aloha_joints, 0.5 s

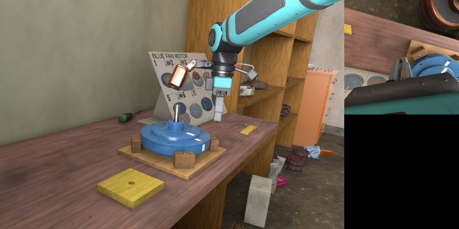R joints 41 -2 109 0 73 -68, 487 -374 95, 0 -1 -100, -46 89 -1, 7. Camera 182 353 297, 52 -81 -26, -83 -55 7
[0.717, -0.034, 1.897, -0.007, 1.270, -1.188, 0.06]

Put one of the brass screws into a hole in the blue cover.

[0.618, -0.089, 1.947, 0.002, 1.278, -1.463, 0.00]
